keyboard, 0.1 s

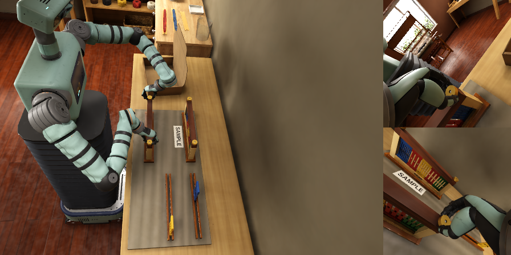R -56 1078 739, 0 100 0, 100 0 -8, 19, tips 9 23 104, 20 52 105, 5 57 105. L -84 1079 1039, 0 100 0, 100 0 -7, 19, tips 17 -24 104, 20 -57 105, 5 -53 104. Base. Camera 2058, 11 78 62, 99 -14 0

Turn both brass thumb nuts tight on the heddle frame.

R> thumb -1 -3 1 index 0 1 0 middle 0 2 1 L> thumb 1 4 1 index 0 -2 0 middle 0 -1 0
